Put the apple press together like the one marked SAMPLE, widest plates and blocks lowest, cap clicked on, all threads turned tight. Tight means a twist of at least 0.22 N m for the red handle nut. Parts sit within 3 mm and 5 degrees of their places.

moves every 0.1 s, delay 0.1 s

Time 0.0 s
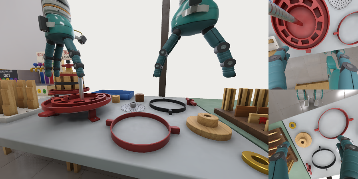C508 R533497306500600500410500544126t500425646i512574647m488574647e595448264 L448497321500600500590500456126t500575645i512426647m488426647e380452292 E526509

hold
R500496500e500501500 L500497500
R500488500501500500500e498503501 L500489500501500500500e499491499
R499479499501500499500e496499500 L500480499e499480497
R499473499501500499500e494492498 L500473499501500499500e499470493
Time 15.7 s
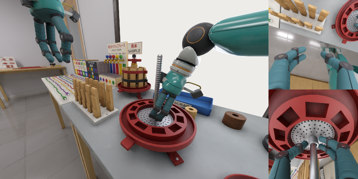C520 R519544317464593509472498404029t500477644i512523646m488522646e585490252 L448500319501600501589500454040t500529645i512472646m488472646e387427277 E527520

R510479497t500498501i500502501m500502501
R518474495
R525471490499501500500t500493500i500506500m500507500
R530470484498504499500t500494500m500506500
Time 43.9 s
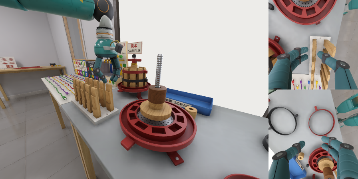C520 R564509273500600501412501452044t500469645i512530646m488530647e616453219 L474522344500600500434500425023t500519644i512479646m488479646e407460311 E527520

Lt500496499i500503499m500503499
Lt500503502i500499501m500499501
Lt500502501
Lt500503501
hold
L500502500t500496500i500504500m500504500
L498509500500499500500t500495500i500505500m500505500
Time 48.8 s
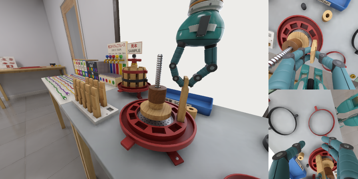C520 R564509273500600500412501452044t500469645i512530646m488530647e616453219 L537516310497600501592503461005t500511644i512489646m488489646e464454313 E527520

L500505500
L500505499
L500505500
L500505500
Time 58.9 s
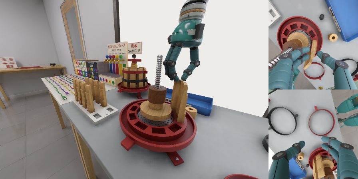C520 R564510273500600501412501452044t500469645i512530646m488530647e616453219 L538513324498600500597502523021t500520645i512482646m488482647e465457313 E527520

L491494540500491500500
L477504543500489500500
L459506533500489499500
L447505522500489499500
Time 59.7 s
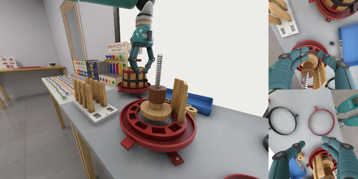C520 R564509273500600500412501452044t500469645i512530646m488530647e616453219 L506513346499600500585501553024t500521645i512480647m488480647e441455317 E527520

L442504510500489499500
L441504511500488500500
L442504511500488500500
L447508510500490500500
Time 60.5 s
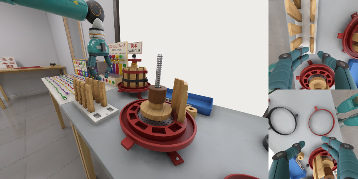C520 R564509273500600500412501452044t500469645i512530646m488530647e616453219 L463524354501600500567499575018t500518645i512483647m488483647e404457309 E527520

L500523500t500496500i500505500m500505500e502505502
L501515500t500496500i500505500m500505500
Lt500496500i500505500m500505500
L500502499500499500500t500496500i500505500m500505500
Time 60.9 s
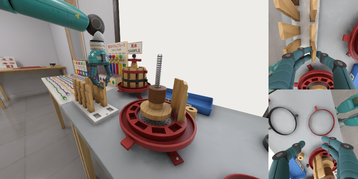C520 R564509273500600500412501452044t500469645i512530646m488530647e616453219 L463530354501600500567500574010t500515645i512488647m488488647e404459309 E527520

Lt500495498i500504498m500504498
Lt500483492i500513494m500513494
L500495500t500472483i500521488m500522488
L500485501t500469481i500524487m500524487
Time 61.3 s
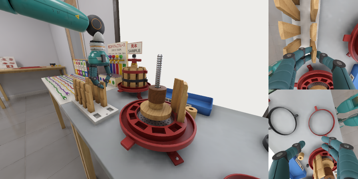C520 R564509273500600500412501452044t500469645i512530646m488530647e616453219 L463530354501600500566500575006t500513645i512490646m488490646e404459309 E527520

L504476500500505500500i500524487m500524487
L511473498500512500500t500471482
L521477496500524500500
L531484495500538501500
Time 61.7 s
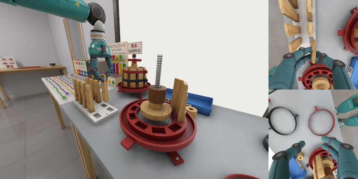C520 R564509273500600501412501452044t500469645i512530646m488530647e616453219 L466521353501600500575500566005t500512644i512490646m488490646e405456309 E527520

L538489494500546501500
L541491493500549500500
L542491492500550500500e532498509
L541491492500550500500
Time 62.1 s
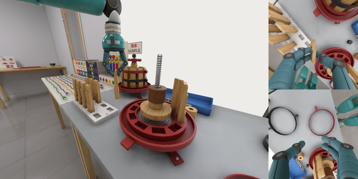C520 R564509273500600500412501452044t500469645i512530646m488530647e616453219 L483516350500600500600500502005t500512644i512490646m488490646e416457314 E527520

L541490492500550500500
L541492493501550500500
L541491493501550500500
L539491492501549500500
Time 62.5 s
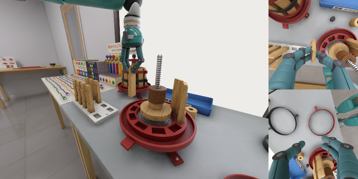C520 R564510273500600500412501452044t500469645i512530646m488530647e615453219 L501512347500600501574501433005t500512644i512490646m488490646e431457317 E527520

L537492492501549500500
L534493493501550500500
L533495491500549500500
L534496488500547500500
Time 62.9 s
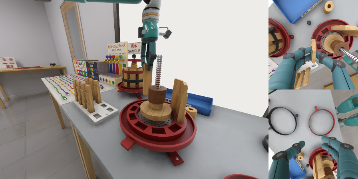C520 R564510273501600500412501452044t500469645i512530646m488530647e616453219 L517509343500600502509502400005t500512644i512490646m488490646e445457317 E527520

L533500483501546500500
L528505478501545499500
L520510478500537499500e512503498
L511514485500522500500e506504500
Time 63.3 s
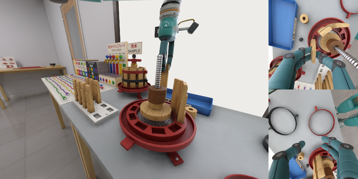C520 R564510273500600500412501452044t500469645i512530646m488530647e615453219 L530510335502600502445503417005t500512644i512490646m488490646e456458316 E527520

L505512492500509500500
L501507497
hold
L500499500
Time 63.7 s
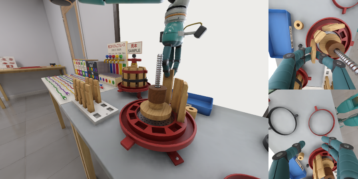C520 R564509273500600500412501452044t500469645i512530646m488530647e616453219 L532513332502600502434503425005t500512644i512490646m488490646e458459316 E527520

L500500500500500500500
hold
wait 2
L500501500
L499503500
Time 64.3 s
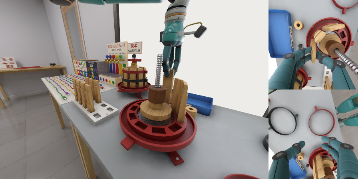C520 R564509273500600500412501452044t500469645i512530646m488530647e616453219 L532513332503600502434503425005t500512644i512490646m488490646e458459316 E527520

L499505500500500501500
L499505500
L499504500
L499504500
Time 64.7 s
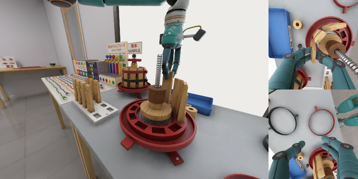C520 R564509273500600500412501452044t500469645i512530646m488530647e616453219 L532515332502600502434503425005t500512644i512490646m488490646e458460316 E527520

L500504500
L501505500
L501505500
L500505500
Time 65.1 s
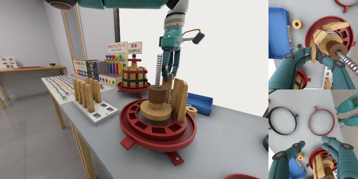C520 R564509273500600500412501452044t500469645i512530646m488530647e616453219 L532517332502600502434503425005t500512644i512490646m488490646e458461316 E527520

L500504500
L500504500
L500505500
L500505500
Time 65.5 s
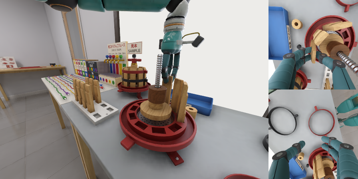C520 R564509273500600500412501452044t500469645i512530646m488530647e616453219 L532519332502600502434503425005t500512644i512490646m488490646e458462316 E527520

L500503500
hold
hold
L500500500
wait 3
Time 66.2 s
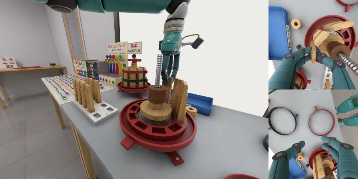C520 R564509273500600500412501452044t500469645i512530646m488530647e616453219 L532520332502600502434503425005t500512644i512490646m488490646e458463316 E527520

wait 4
Lt500479490i500518492m500518492
Lt500494498i500505498m500506498
Lt500501500i500499500m500499500
Lt500502500i500498500m500498500
Lt500503500i500497500m500497500
Li500497500m500497500
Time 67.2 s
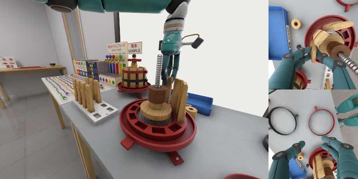C520 R564509273500600500412501452044t500469645i512530646m488530647e616453219 L532520332502600502434503425010t500515645i512487646m488487647e458463316 E527520

hold
Li500497500m500497500
Lt500501500m500497500
Lt500502500i500498500
L500498500
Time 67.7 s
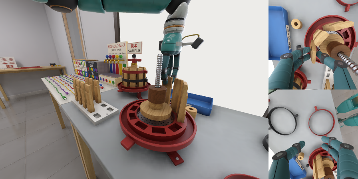C520 R564509273500600500412501452044t500469645i512530646m488530647e616453219 L532520332502600502434503425016t500516645i512484646m488484647e458463316 E527520

L500490500i500499500
L499481501501498500500t500503500i500497500m500497500
L496475506500492500500i500497500
L490476512500484500500
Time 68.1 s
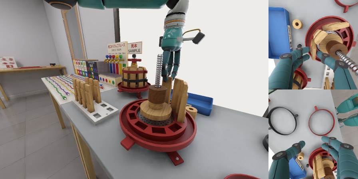C520 R564509273500600500412501452044t500469645i512530646m488530647e616453219 L532516332502600503435503424019t500518645i512483646m488482647e457460316 E527520

L475487521500471500500
L463498525500459500500t500501501
L461502518499452500500
L463503508499449500500
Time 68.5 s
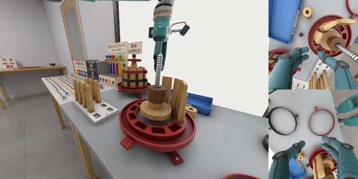C520 R564509273500600500412501452044t500469645i512530646m488530647e616453219 L522509340501600503471503404023t500521645i512480647m488480647e450457317 E527520

L461504502499447500500
L458504500500447500500
L454504500500447500500
L451504500499447500500e457494493
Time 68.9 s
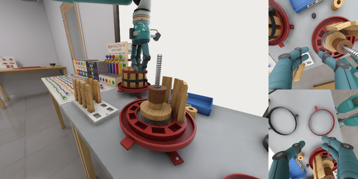C520 R564509273500600501412501452044t500469645i512530646m488530647e616453219 L502511342499600502555502417024t500521646i512480647m488480647e429456317 E527520

L450504499499447500500e456493489
L451504499500447500500e456494487
L451504499500447500500e457495484
L450506499499447500500e459497482
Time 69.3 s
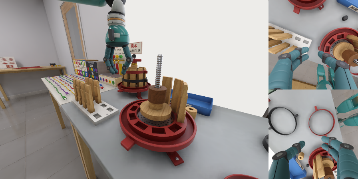C520 R564509273500600501412501452044t500469645i512530646m488530647e616453219 L483512342499600501596501472024t500521646i512480647m488480647e414454313 E527520

L451503499500447499500e461494479
L452507498500449500500
L460510499500455500500
L470516500500464500500t500494500i500505500m500505500
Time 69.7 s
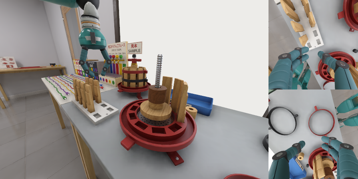C520 R564509273500600500412500452044t500469645i512530646m488530647e616453219 L459515342500600500583500556024t500521646i512480647m488480647e394452302 E527520

L482526500500480500500
L492531500t500494500i500505500m500505500
L498527500500499501500t500494500i500505500m500505500
L500519500t500494500i500505500m500505500
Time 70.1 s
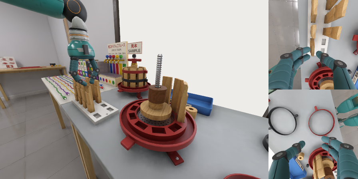C520 R564509273500600500412501452044t500469645i512530646m488530647e616453219 L452527342500600500566500575013t500515646i512485647m488485647e391455301 E527520

L501510500t500494500i500505500m500505500
Lt500498499i500501500m500501500
Lt500485492i500511495m500511495
Lt500474484i500520490m500520490
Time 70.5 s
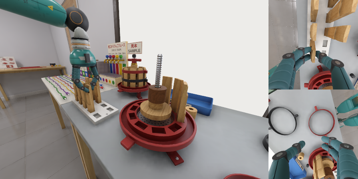C520 R564509273500600501412501452044t500469645i512530646m488530647e616453219 L452530342500600500566500575008t500512646i512487647m488487647e392456301 E527520

L500498500t500468479i500525486m500525486
L500488500t500470480
L502478500500502499500t500470481i500525487m500525487
L509472500500510499500
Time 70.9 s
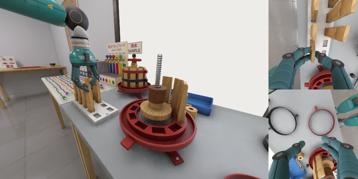C520 R564509273500600500412501452044t500469645i512530646m488530647e616453219 L452527342500600500566500575004t500510645i512488646m488488646e391455301 E527520

L518471499500520500500
L532475498500534501500e522494514
L543481498500546501500e531496519
L551484497499550501500
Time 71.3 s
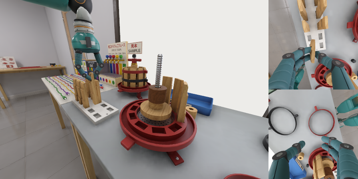C520 R564509273500600500412501452044t500469645i512530646m488530647e616453219 L463516341500600500590500544004t500510645i512488646m488488646e400452306 E527520

L554487496500550501500
L550492496500551500500
L544495497500551500500
L543497497501551500500e537502511
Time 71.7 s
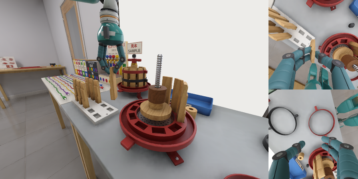C520 R564509273500600500412501452044t500469645i512530646m488530647e616453219 L485511339499600500595501469004t500510645i512488646m488488646e417454314 E527520

L546498497501551500500e540501509
L548499497500551500500
L548500497500551500500
L546501497501550500500
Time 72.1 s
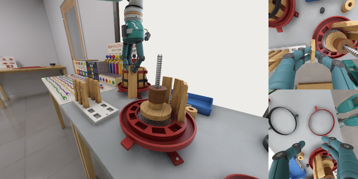C520 R564509273501600501412501452044t500469645i512530646m488530647e616453219 L503510338499600502555502416004t500510645i512488646m488488646e431455317 E527520

L540502497501545500500
L528507497500530500500
L516509498500515500500
L507507500500506499500
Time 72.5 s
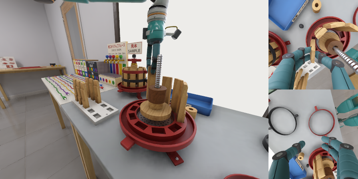C520 R564509273500600500412501452044t500469645i512530646m488530647e615453219 L520512337500600503495503400004t500510645i512488646m488488646e447458317 E527520

hold
hold
hold
hold
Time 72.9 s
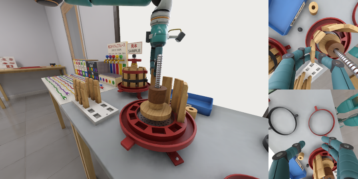C520 R564509273500600500412501452044t500469645i512530646m488530647e616453219 L522513337501600503490503401004t500510645i512488646m488488646e449459317 E527520

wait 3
L498502499501499500500
L498503498501498500500
L498504499
L499505500
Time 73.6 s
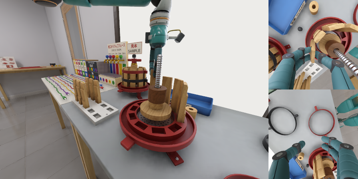C520 R564509273500600500412501452044t500469645i512530646m488530647e616453219 L521514336501600504492504400004t500510645i512488646m488488646e448459317 E527520

L500506500
L501505500
L500505500
L500505500
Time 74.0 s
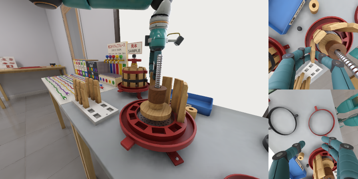C520 R564509273500600500412501452044t500469645i512530646m488530647e616453219 L521517336501600504492504400004t500510645i512488646m488488646e447461318 E527520

L500505500
L500505500
L500505500
L500504500
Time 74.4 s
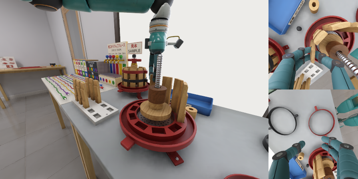C520 R564509273500600500412501452044t500469645i512530646m488530647e616453219 L521519336501600504492504400004t500510645i512488646m488488646e447462318 E527520

L500502500
L500501500
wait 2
Lt500479488i500519491m500518491
Lt500494497i500506498m500506498
Lt500501500i500499500m500499500
Lt500502500i500498500m500498500
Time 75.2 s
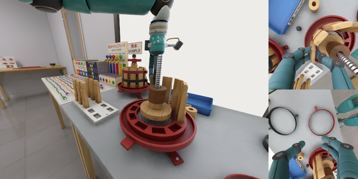C520 R564510273500600500412501452044t500469645i512530646m488530647e616453219 L521520336501600504492504400006t500511645i512488646m488488646e447462318 E527520

Lt500502500i500497500m500497500
Lt500504500i500496500m500496500
Lt500505500i500496500m500496500
Li500498500m500498500
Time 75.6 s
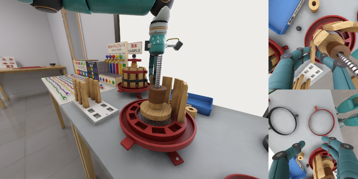C520 R564509273500600500412501452044t500469645i512530646m488530647e616453219 L521520336501600504492504400014t500515645i512484646m488484646e447462318 E527520

Lm500499500
hold
L500498500
L500490500
L499480500501499500500t500503500i500497500m500497500
